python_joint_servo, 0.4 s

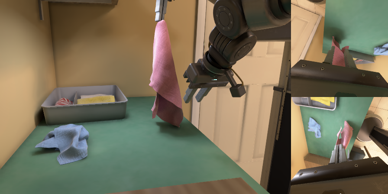R joints 124 16 -99 118 -70 20 80, 446 -65 391, 14 11 -99, -88 -43 -17, 2. L joints 65 48 -88 132 -45 -20 77, 383 109 154, 12 -63 -76, 98 19 0, 30. Torso joints 784. Base. Camera 617 674 301, -16 -96 -24, -99 16 0
right.servo_j([2.170, 0.271, -1.733, 2.066, -1.215, 0.347, 1.390])
right.gripper.move(0.002)
left.servo_j([1.127, 0.845, -1.532, 2.302, -0.791, -0.355, 1.336])
left.gripper.move(0.030)
torso.move(0.784)
base.move(0.000, 0.000, 0.000)

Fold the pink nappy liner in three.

right.gripper.move(0.005)
